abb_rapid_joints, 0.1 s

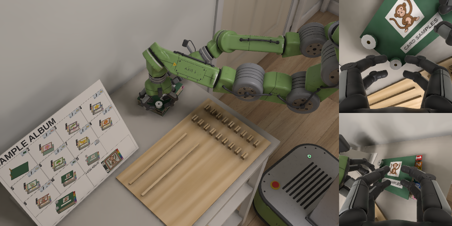R joints -46 48 9 35 40 -46 113, 577 423 71, 33 77 -54, 50 -63 -60, 22, tips 18 -19 147, 18 19 146, -18 19 147, -18 -19 146. L joints 37 24 54 26 48 -132 74, 517 529 49, 0 1 -100, -46 -89 -1, 33, tips 19 25 131, 18 -24 131, -18 -24 131, -18 24 131. Torso joints 621. Base. Camera -231 1064 1236, 47 -37 -80, -63 -78 -1
T_ROB_R: MoveAbsJ [-45.9,47.9,9.2,34.8,40.0,-45.8,113.0], vmax, fine, tool0;
T_ROB_R: g_MoveTo 22.2;
T_ROB_R: Set_thumb [18.5,-19.0,146.5];
T_ROB_R: Set_index [18.4,19.2,146.5];
T_ROB_R: Set_middle [-18.4,19.0,146.6];
T_ROB_R: Set_ring [-18.4,-19.2,146.4];
T_ROB_L: MoveAbsJ [37.0,24.3,54.5,26.3,48.2,-132.4,74.0], vmax, fine, tool0;
T_ROB_L: g_MoveTo 33.0;
T_ROB_L: Set_thumb [18.8,25.0,131.0];
T_ROB_L: Set_index [18.4,-24.0,130.9];
T_ROB_L: Set_middle [-18.4,-24.2,130.5];
T_ROB_L: Set_ring [-18.4,24.5,130.7];
Set_torso [621.5];
Set_base [0.0,0.0,0.0];

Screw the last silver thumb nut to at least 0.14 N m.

T_ROB_R: MoveAbsJ [-45.9,48.4,8.2,34.0,40.3,-45.0,112.0], vmax, fine, tool0;
T_ROB_R: g_MoveTo 21.8;
T_ROB_R: Set_thumb [18.5,-18.6,146.5];
T_ROB_R: Set_index [18.4,19.3,146.4];
T_ROB_R: Set_middle [-18.4,35.1,149.7];
T_ROB_R: Set_ring [-18.4,-19.3,146.3];
T_ROB_L: MoveAbsJ [37.3,23.7,55.0,25.7,47.7,-131.5,84.2], vmax, fine, tool0;
T_ROB_L: g_MoveTo 32.8;
T_ROB_L: Set_index [18.4,-23.5,130.8];
T_ROB_L: Set_middle [-18.4,-23.6,130.4];
T_ROB_L: Set_ring [-18.4,24.4,130.6];
Set_torso [622.3];
Set_base [0.1,0.1,0.0];
